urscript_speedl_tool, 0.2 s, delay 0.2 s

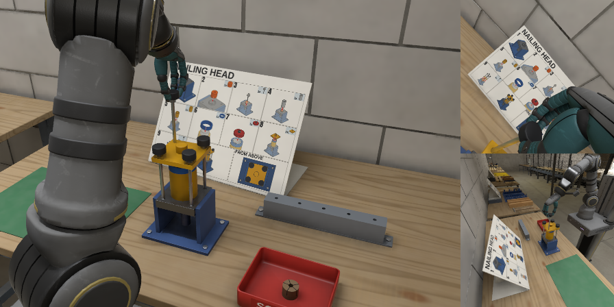R -115 293 806, -1 100 0, 39 0 92, 20, tips 12 22 104, 20 55 106, 5 55 105. Base. Camera 605, 0 47 88, 100 0 0

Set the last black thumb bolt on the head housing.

speedl(in_tool([-0.005, 0.001, 0.148, 0.00, 0.00, 0.00]), a=5)
rq_move(238)
set_thumb([0.000, 0.000, 0.000])
set_index([0.000, 0.000, 0.000])
set_middle([0.000, 0.000, 0.000])
set_base([0.000, 0.000, 0.00])
